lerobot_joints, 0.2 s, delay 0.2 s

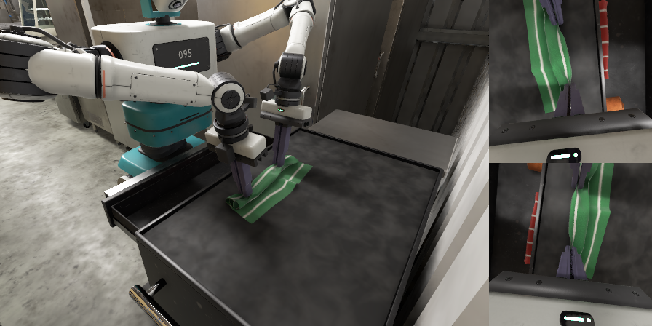R joints 108 39 -112 104 -74 66 -31, 459 -123 978, 3 20 -98, 100 0 3, 3. L joints 117 20 -122 99 -64 56 -25, 452 41 977, 3 -17 -98, -100 0 -3, 3. Torso joints 401. Base. Camera 780 -538 1382, -52 67 -53, 79 61 0
{"right_j1.pos": 107.9, "right_j2.pos": 38.9, "right_j3.pos": -112.1, "right_j4.pos": 103.6, "right_j5.pos": -73.7, "right_j6.pos": 65.8, "right_j7.pos": -31.3, "right_grip.pos": 3, "left_j1.pos": 116.5, "left_j2.pos": 20.3, "left_j3.pos": -122.4, "left_j4.pos": 99.5, "left_j5.pos": -64.2, "left_j6.pos": 55.8, "left_j7.pos": -24.8, "left_grip.pos": 3, "t1.pos": 400.8, "forward.pos": 0.0, "left.pos": 0.0, "turn_left.pos": 0.0}

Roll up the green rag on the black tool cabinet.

{"right_j1.pos": 107.3, "right_j2.pos": 38.4, "right_j3.pos": -111.9, "right_j4.pos": 102.0, "right_j5.pos": -73.3, "right_j6.pos": 65.9, "right_j7.pos": -32.1, "right_grip.pos": 4, "left_j1.pos": 116.3, "left_j2.pos": 20.2, "left_j3.pos": -122.5, "left_j4.pos": 99.3, "left_j5.pos": -64.3, "left_j6.pos": 55.8, "left_j7.pos": -25.0, "left_grip.pos": 0, "t1.pos": 400.5, "forward.pos": 0.1, "left.pos": 0.0, "turn_left.pos": 0.0}
